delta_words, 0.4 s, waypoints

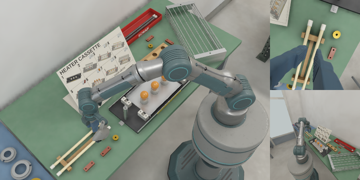R -209 1236 658, -1 100 1, 73 1 -68, 21. Base. Camera 1347, -1 82 58, 100 2 0

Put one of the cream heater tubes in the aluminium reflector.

R left 73 down 16 near 108 tipnear 1 cw 1 tipright 1 B500500500
